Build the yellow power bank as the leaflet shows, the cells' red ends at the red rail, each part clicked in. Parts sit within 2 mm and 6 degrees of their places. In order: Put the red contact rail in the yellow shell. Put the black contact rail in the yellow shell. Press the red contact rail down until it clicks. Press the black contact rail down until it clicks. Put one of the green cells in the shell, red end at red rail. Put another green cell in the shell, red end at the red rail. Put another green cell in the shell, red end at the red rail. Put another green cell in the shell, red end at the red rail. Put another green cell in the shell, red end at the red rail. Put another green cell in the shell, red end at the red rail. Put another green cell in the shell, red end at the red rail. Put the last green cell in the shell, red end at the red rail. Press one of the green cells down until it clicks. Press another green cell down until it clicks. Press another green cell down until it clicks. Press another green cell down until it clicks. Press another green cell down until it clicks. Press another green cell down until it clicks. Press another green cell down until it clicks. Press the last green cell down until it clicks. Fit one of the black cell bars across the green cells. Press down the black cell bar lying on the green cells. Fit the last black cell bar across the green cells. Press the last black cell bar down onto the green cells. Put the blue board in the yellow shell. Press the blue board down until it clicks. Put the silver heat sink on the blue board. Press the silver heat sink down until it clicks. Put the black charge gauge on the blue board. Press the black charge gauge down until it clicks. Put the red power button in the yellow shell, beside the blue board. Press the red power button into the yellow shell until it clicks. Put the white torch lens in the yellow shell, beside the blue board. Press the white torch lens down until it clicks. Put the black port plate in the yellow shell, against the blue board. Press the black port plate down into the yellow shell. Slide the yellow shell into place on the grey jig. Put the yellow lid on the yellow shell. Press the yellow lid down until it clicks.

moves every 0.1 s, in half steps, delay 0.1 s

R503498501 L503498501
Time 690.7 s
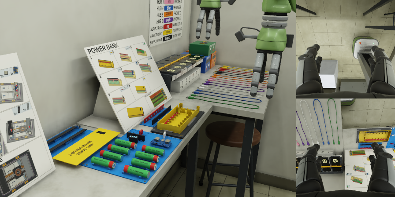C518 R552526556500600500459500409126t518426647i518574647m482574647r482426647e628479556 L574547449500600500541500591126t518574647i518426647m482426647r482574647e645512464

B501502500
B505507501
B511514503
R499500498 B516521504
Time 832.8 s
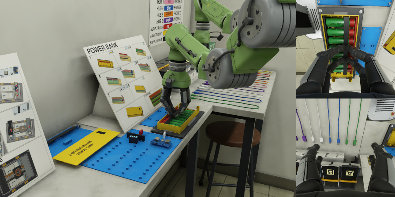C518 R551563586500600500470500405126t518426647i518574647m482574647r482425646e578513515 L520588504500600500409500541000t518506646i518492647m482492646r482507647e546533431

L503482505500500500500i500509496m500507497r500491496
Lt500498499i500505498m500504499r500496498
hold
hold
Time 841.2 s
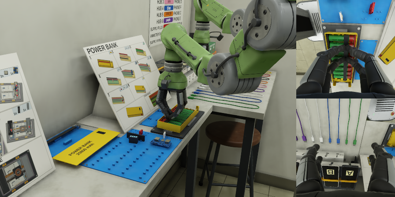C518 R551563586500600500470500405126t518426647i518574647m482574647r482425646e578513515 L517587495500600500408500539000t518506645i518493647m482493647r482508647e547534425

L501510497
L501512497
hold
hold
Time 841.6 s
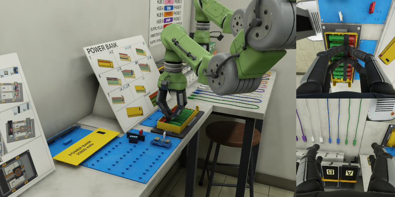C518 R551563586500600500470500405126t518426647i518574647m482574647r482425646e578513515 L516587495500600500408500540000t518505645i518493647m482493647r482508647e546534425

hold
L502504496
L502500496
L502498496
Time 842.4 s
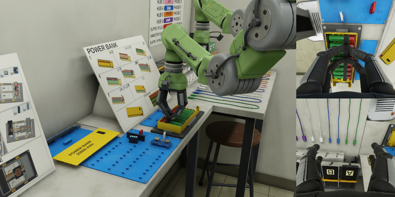C518 R551563586500600500470500405126t518426647i518574647m482574647r482425646e578513515 L517588495500600500408500540000t518505645i518493646m482493647r482508647e547535424

L502500496t500493497
L502504496m500511495
L501504497
L499504498
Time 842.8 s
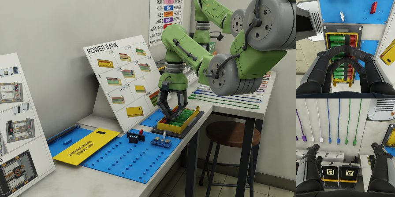C518 R551563586500600500470500405126t518426647i518574647m482574647r482425646e578513515 L517588495500600500408500540000t518505646i518494646m482496645r482507647e547535424

L499504498
L499504498
L499504498t500498500i500504499m500503499r500496499
Lt500497499i500506498m500505498r500494498
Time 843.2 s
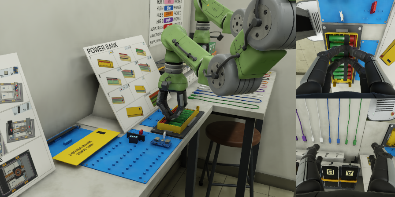C518 R551563586500600500470500405126t518426647i518574647m482574647r482425646e578513515 L517588495500600500408500540000t518505646i518494646m482495646r482506646e547535424

Lt500496498i500508496m500508497r500492497
Lt500494498i500511495m500510496r500491496
Lt500494497i500512494m500511495r500489495
Lt500493497i500513494m500512495r500488495
Lt500492496m500513494r500488494
hold
L501502497
L501498497t500493497
Lt500496498i500509496m500508496r500492496
Lt500502500i500501499m500500499r500500499
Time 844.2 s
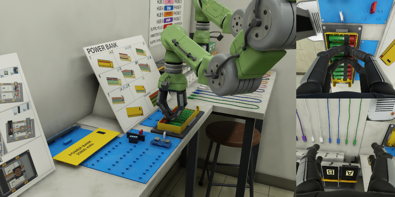C518 R551563586500600500470500405126t518426647i518574647m482574647r482425646e578513515 L517588495500600500408500540000t518505646i518494646m482495646r482506646e547535425

Lt500506501i500495500m500494501r500505501
Lt500506501i500495500m500494501r500505501
Lm500495501
Lr500503500
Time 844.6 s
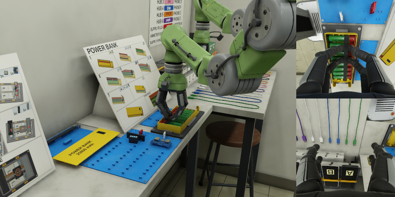C518 R551563586500600500470500405126t518426647i518574647m482574647r482425646e578513515 L517588495500600500408500540005t518511647i518490646m482490646r482510647e547535425

Li500499500
hold
L499496496500498500500
L495492489500494500500
L482486471501484502500
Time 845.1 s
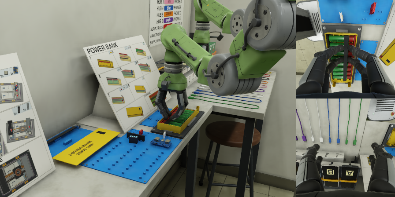C518 R551563586500600500470500405126t518426647i518574647m482574647r482425646e578513515 L516588495500600500408500539008t518512647i518488646m482488647r482512646e547535425

L469484451501474502500t500502500i500497500m500497500r500502500
L451486425501460502500t500508500i500492500m500492500r500508500
L436492408502448503500t500513500i500487500m500487500r500513500
L425496401502440503500t500516500i500483500m500483500r500517500
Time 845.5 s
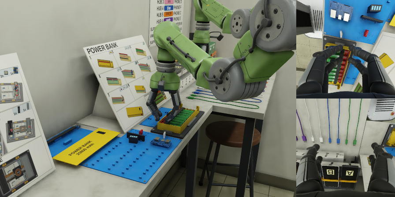C518 R551563586500600500470500405126t518426647i518574647m482574647r482425646e578513515 L508585483499600501401499516017t518517647i518484646m482483647r482517646e547536418

L417498404502438503500t500517500i500482500m500482500r500518500
L407500414502436503500t500517500i500481500m500482500r500518500
L397500432502436503500t500513500i500486500m500486500r500514500
L390502457502438503500
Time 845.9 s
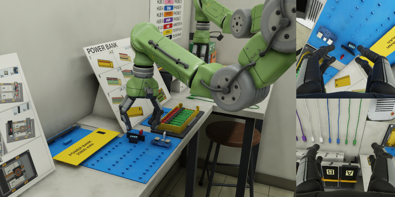C518 R551563586500600500470500405126t518426647i518574647m482574647r482425646e578513515 L489585464496600503405497470061t518539647i518462647m482462647r482538647e547538410

L382504477502440503500
L380504495502444503500
L379504508505446504500
L380504517505448504500
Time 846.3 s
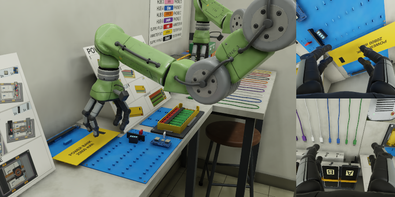C518 R551563586500600500470500405126t518426647i518574647m482574647r482425646e578513515 L464586460494600503426498433070t518543647i518457647m482457647r482543647e533536415

L384504519505452504500
L396502518505458504500
L416500516505464504500
L444498510505474504500
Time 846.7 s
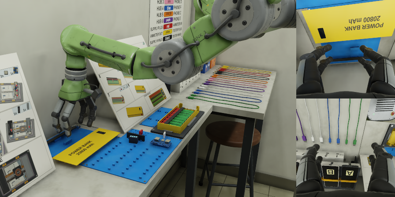C518 R551563586500600500470500405126t518426647i518574647m482574647r482425646e578513515 L443587464493600503449499414071t518543647i518457647m482457647r482544647e515527423

L470498506502486503500
L489498502
L498498501
L502500499501500502500
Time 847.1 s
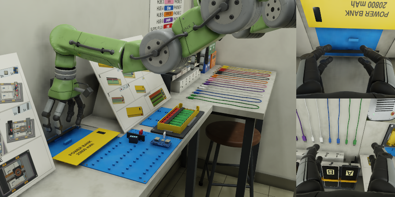C518 R551563586500600500470500405126t518426647i518574647m482574647r482425646e578513515 L435587466491600503461500408071t518543647i518457647m482457647r482544647e508522426

hold
hold
hold
L501498497
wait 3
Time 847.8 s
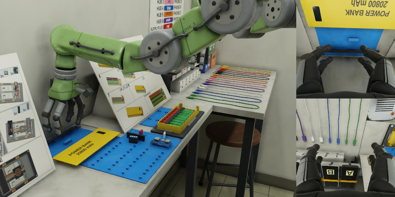C518 R551563586500600500470500405126t518426647i518574647m482574647r482425646e578513515 L435587466491599504461500408071t518543647i518457647m482457647r482544647e508522426

L497506499501500502500
L490514500
L487524499502500503500
L488530501
L494526499
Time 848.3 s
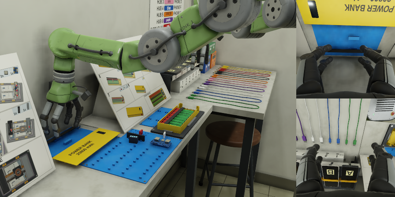C518 R551563586500600500470500405126t518426647i518574647m482574647r482425646e578513515 L433590466489599505461500408071t518543647i518457647m482457647r482544647e507522426

L499514498
L501506497501506502500
L502502496501514502500
L502500496500518500500
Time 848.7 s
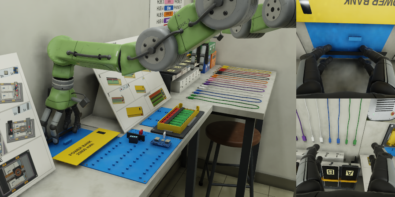C518 R551563586500600500470500405126t518426647i518574647m482574647r482425646e578513515 L432595466489599505459500409071t518543647i518457647m482457647r482544647e506521426

L504500495500520500500
L504500495500520500500
L504498495500522500500
L505498497500522500500
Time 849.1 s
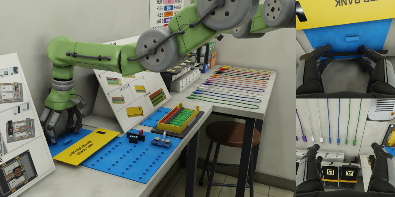C518 R551563586500600500470500405126t518426647i518574647m482574647r482425646e578513515 L432595466490599507447500415071t518543647i518456646m482457647r482544647e506521426

L507498495500520500500
L507500495500520500500
L505500494500520500500
L504500495500520500500
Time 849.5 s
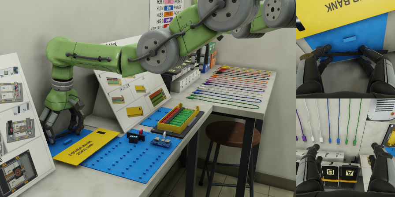C518 R551563586500600500470500405126t518426647i518574647m482574647r482425646e578513515 L433595465491599508434500425071t518543647i518456646m482457647r482544647e506522425

L505498497501516502500
L503492498501510502500
L499486498
L499484498
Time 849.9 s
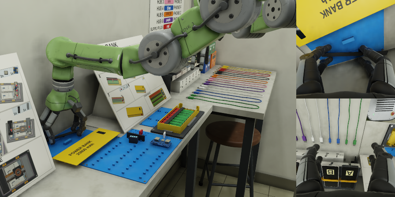C518 R551563586500600500470500405126t518426647i518574647m482574647r482425646e578513515 L434594465492599510426500433071t518543647i518456646m482457647r482544647e507523424

L502482499
L515476497498506501500
L533470495497512502500t500498500i500503500m500503500r500497500
L564474487496524501500t500492500i500508500m500508500r500491500
